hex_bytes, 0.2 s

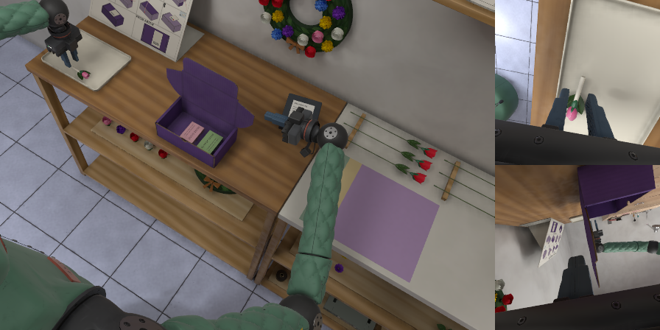R 164 1021 793, -83 24 50, -52 0 -86, 0. L -510 1131 1071, 0 100 0, 53 0 85, 26. Base. Camera 1987, 8 85 51, 100 -10 0

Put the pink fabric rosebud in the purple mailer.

7FB8067FD800800800F5D8037F48008057FB7FBCB8800800800
